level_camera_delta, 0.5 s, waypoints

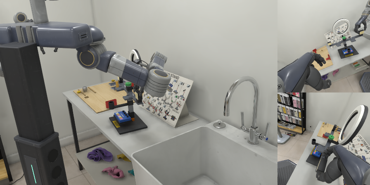R -44 554 1458, -31 94 -13, -34 2 94, 55, tips 15 12 124, 23 82 126, 6 82 125, -10 40 63, -22 39 57. L -557 335 1673, 10 98 -14, -81 0 -58, 55, tips 15 -12 125, 24 -82 126, 6 -82 126, -10 -40 66, -21 -39 59. Base. Camera 828, -3 36 93, 100 8 0

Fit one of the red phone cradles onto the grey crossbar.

R484451491t500500500i500500500m500500500r500500503l500500501 L500500500500500500501t500500500i500500500m500500500r500500500l501500500 B500500500
